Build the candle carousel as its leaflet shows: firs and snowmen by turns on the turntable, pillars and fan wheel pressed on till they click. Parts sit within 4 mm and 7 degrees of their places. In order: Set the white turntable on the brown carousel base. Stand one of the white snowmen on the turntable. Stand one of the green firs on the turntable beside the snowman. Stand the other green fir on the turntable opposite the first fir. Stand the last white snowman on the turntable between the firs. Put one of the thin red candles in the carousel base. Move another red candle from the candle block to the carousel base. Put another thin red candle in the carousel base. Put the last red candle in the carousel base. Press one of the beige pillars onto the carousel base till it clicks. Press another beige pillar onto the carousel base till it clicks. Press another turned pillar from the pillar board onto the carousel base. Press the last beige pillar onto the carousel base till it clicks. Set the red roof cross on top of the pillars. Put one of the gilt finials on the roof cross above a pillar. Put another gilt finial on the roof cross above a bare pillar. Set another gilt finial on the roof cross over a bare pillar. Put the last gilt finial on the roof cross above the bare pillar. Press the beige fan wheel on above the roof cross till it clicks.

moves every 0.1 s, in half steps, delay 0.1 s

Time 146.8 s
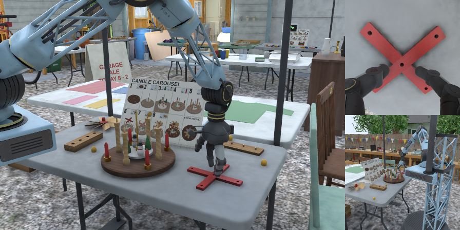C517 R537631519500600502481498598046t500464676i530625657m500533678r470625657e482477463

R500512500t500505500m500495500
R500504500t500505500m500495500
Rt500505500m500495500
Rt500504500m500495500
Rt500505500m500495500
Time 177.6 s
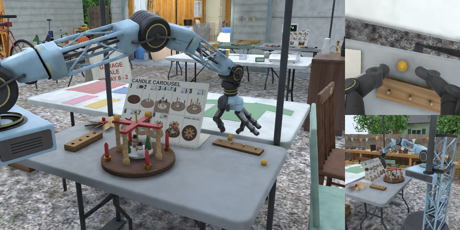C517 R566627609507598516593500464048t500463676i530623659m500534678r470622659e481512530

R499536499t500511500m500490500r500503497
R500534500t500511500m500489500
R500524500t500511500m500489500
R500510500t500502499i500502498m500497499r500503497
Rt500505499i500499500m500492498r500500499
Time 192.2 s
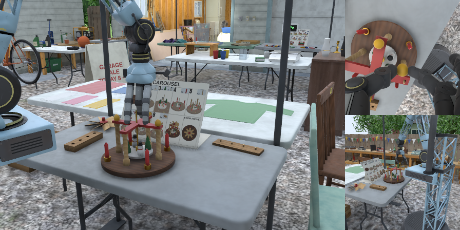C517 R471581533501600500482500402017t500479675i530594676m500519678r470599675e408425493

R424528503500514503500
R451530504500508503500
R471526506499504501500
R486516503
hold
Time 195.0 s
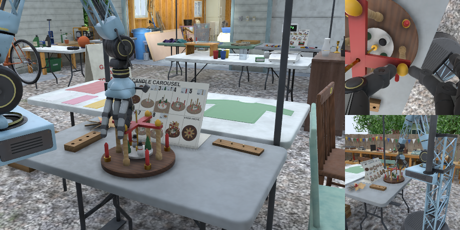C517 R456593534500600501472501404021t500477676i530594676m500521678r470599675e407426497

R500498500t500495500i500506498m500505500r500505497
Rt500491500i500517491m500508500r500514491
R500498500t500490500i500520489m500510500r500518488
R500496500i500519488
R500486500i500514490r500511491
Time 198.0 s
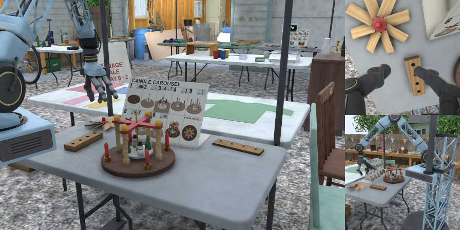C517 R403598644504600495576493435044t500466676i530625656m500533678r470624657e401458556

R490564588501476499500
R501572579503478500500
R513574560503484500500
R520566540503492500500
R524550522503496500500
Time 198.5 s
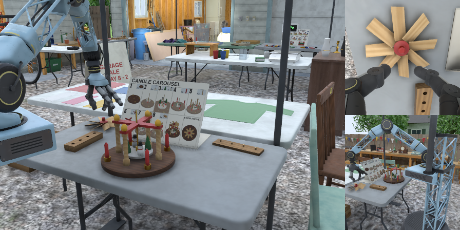C517 R403614662506600495585493448044t500466676i530625656m500533678r470624657e403475570

R520534510
R511516502
hold
hold
hold
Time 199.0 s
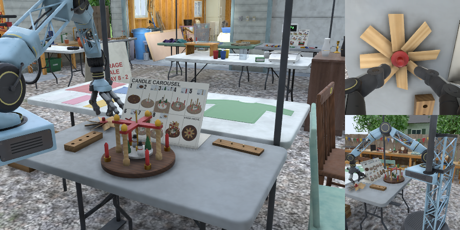C517 R406620664506600496586493449044t500466676i530625656m500533678r470624657e405482574

hold
hold
R500506503t500503500m500496500
R500516506t500507500m500492500
R500528506t500510500m500489500
R499532504t500511500m500489500
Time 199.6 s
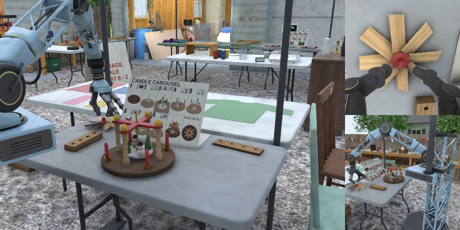C517 R406623665506600496586493449031t500471676i530625656m500526679r470624657e404484576

R499530501t500512500m500489500
R500524500t500507500m500494499
Rt500505500m500495499
Rt500503498i500499501m500492497r500500501
Rt500512495i500494505m500480492r500495504
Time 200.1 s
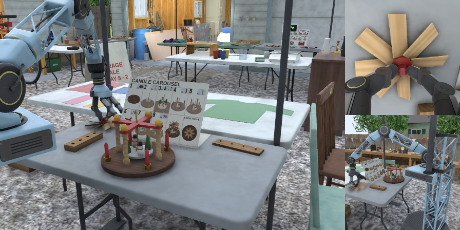C517 R406628665506600496586493449014t500480676i530625657m500517678r470624657e404487577

Rt500519491i500493506m500469485r500493506
Rt500521490i500493506m500467483r500492506
R500500500i500492506r500492506
Ri500492506r500492506
R500498500i500492506r500492505
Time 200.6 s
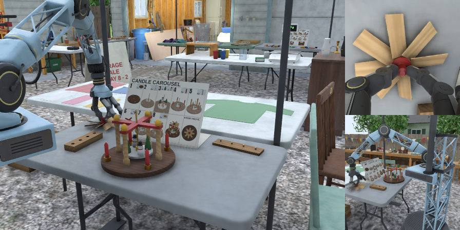C517 R406628665506600496586493449011t500481675i530615665m500515678r470615665e404487577

R500484500t500521491i500492505r500492505e504494496
R500466500i500492505r500492505e504484490
R501446499i500492505r500492505e501470484
R500430500i500492504r500492504e499462480
R501414499499500499500i500495503r500492504e497454473
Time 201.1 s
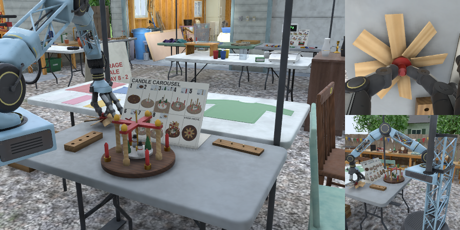C517 R406618665506600497586493449011t500481675i530602673m500515678r470601673e404481574

R503398497e497450468
R503390494i500497501r500496502e498446463
R505388491i500498500
R509390484
R513392474t500520491i500497501
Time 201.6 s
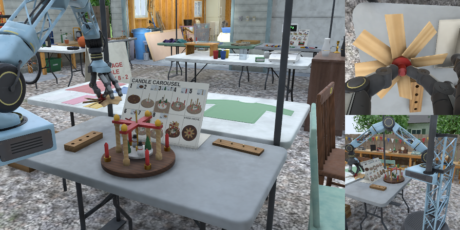C517 R407590663507600496586493449011t500481675i530597675m500515678r470595676e404466564

R521398459499502501500
R529408448
R537424433e515440430
R545438422
R550454410
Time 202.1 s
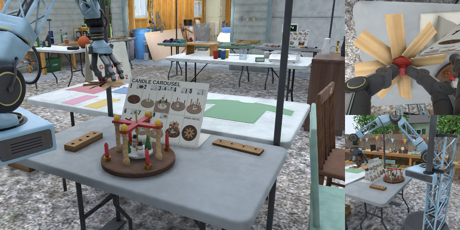C517 R415568648506600497585493448011t500481675i530594676m500515678r470595676e406450546

R551466406
R552478401
R554484403
R554490400
R552494401e505466432
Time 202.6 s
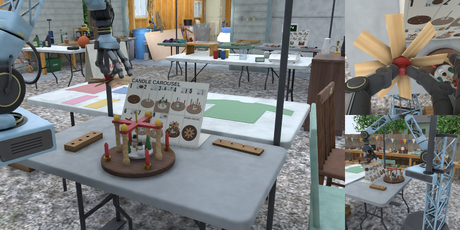C517 R427563625506600497585493448011t500481675i530594676m500515678r470595676e406439530

R552500401e506470435
R555502401
R552504401497502500500
R552506401
R552508401
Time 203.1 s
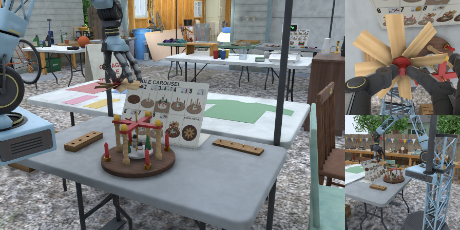C517 R442563597506600496585493448011t500481675i530594676m500515678r470595676e406430510

R554508400
R552510401
R552512401
R552514404
R551516406500502500500
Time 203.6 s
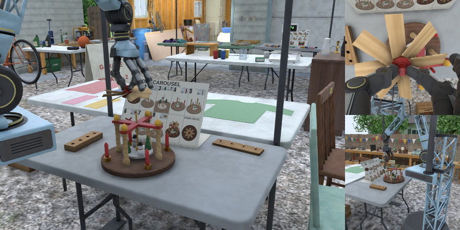C517 R455566574506600496585493448011t500481675i530594676m500515678r470595676e404426500

R544516416
R537516430
R523516454
R514518472
hold
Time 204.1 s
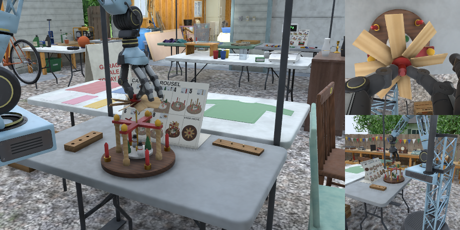C517 R464571556506600496585493447011t500481675i530594676m500515678r470595676e405425493

hold
R500498500
hold
R500500500
R497504500499504499500
R496508502498508496500
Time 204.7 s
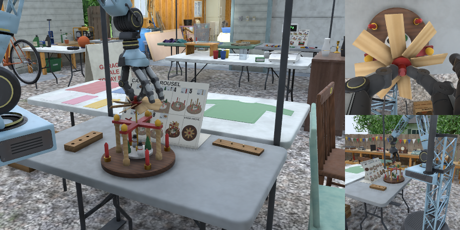C517 R465572555506600496584493447011t500481675i530594676m500515678r470595676e405425493

R497508500
R499506499
R500506497
R500508500
R500508500
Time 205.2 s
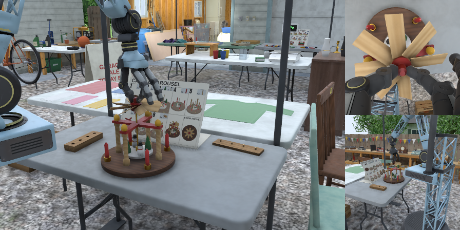C517 R464574555508600495582491444011t500481675i530594676m500515678r470595676e406425495

R500506500
R500506500
R500506500
hold
hold
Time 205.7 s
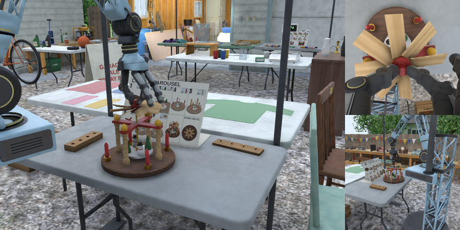C517 R464576555508600495582491444011t500481675i530594676m500515678r470595676e407426496

hold
R500506500
R500514500e514504502
R500518500
R500516500
R500516500
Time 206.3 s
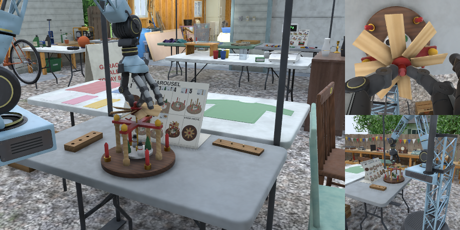C517 R464578555508600495582491444011t500481675i530594676m500515678r470595676e409426496

R500520500
Rt500521491m500466482
Rt500522491m500464481
R501510499t500523490m500463480
R501502499
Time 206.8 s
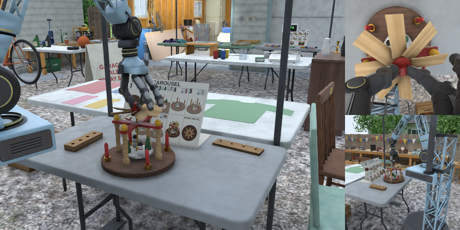C517 R464579555507600495582491444010t500482674i530594676m500516678r470595676e409427497

R501496499
R500490500
R500484500
R500482500t500522490m500465481
hold
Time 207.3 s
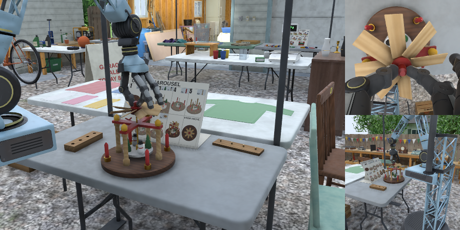C517 R464576555508600495582491444011t500482675i530594676m500515678r470595676e408426495

Rm500466482
R500498500
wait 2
R500506500
R500512500
R500514500
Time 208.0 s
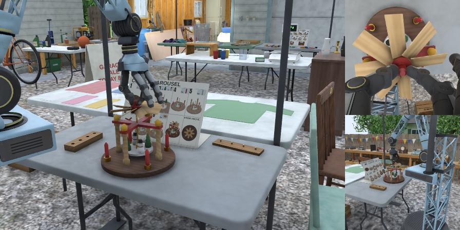C517 R464577555508600495582491444011t500482675i530594676m500516678r470595676e408426496

R500512500
R499508499
R500502500t500521491m500467483
R500502500
hold
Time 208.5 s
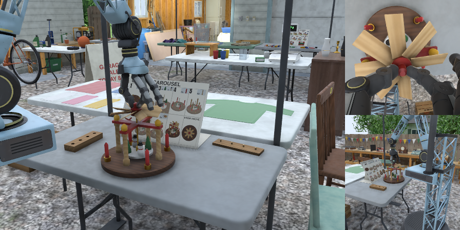C517 R464579555508600495582491444012t500481675i530594676m500517678r470595676e409426497

Rt500516493m500474488
Rt500506498m500491497
R500500500t500499500m500500501
Rm500501500
Rt500499500
Rm500500499
R500500500t500497500m500502499
Rt500492500i500510495m500508499r500510495
R500498500t500490500i500519489m500509500r500517491
Rt500494500i500520488m500506500r500517490
R500494500i500519488r500516489
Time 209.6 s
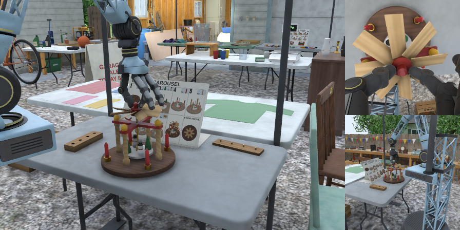C517 R464579555508600495582491444027t500474675i530603672m500524677r470604672e409426497

R500486500i500513491r500514490
R500472500i500508494r500510492
R500452500t500500501i500503497r500506495
R500434500500502500500i500501499
R501424499i500502498
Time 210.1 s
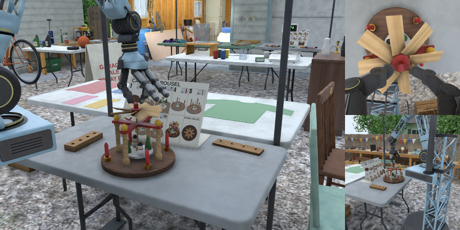C517 R464573555508600495582491444032t500471675i530623658m500526678r470623658e405425494

R501426499
R500442500
R500462500
R500482500
hold
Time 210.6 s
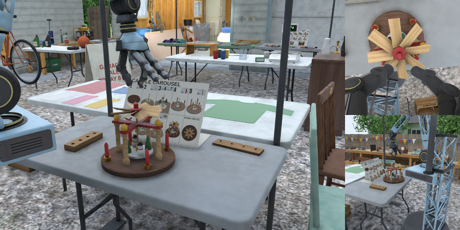C517 R464556555508600495582491444032t500471676i530623659m500526678r470624657e396422487

R500500500
hold
hold
hold
hold
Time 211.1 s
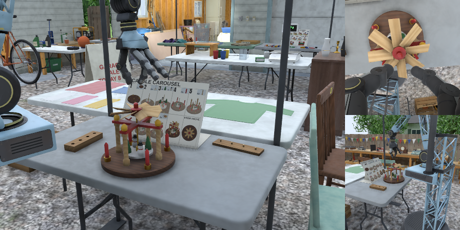C517 R464556555508600495582491444032t500471676i530623659m500526678r470624657e396422487

hold
hold
hold
hold
hold
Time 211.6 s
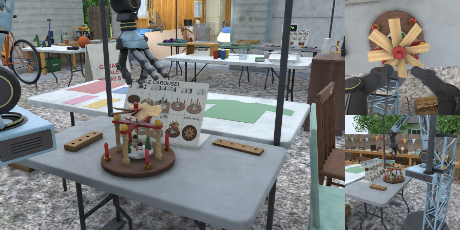C517 R464556555508600495582491444032t500471676i530623659m500526678r470624657e396422487

done
